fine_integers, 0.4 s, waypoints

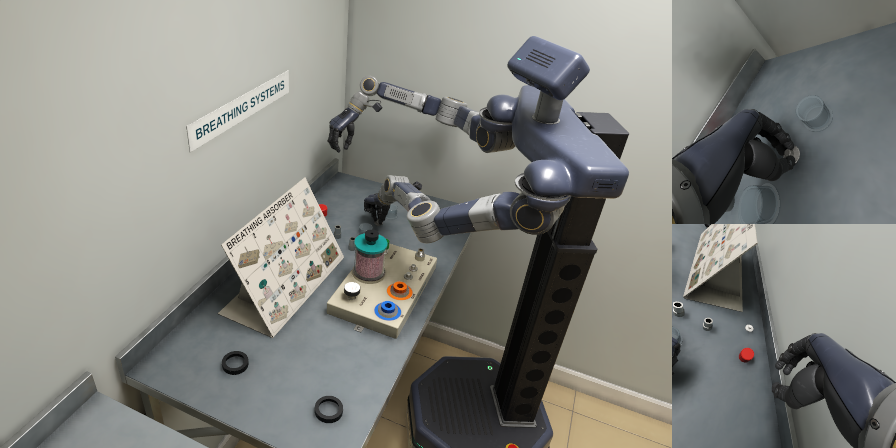R 550 -484 1054, 0 1 -100, 87 50 0, 19, tips 15 30 124, 24 65 126, 7 64 125, -10 40 66, -21 39 60. L 407 -333 847, 1 -2 -100, -42 91 -3, 6, tips 15 -35 125, 24 -56 126, 6 -56 125, -10 -40 66, -22 -39 59. Base. Camera 562 1318 1928, 0 -83 -56, -100 -2 3
54986,-48427,105405,-15715,-27158,-79,1933,1503,2985,12418,2375,6452,12562,675,6382,12511,-1001,4034,6588,-2097,3898,5966,40666,-33260,84703,-6737,30601,-382,650,1548,-3450,12459,2376,-5625,12551,605,-5575,12523,-991,-4024,6587,-2151,-3917,5935,0,0,0

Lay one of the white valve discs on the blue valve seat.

54991,-48433,105404,-15718,-27160,-67,1954,1507,2963,12422,2381,6469,12567,674,6399,12519,-1008,4033,6552,-2063,3901,5985,40637,-33214,84764,-6738,30603,-376,0,1648,-4637,12125,2286,-5201,12400,605,-4975,12323,-989,-4025,6182,-2051,-3917,5635,2,4,-2
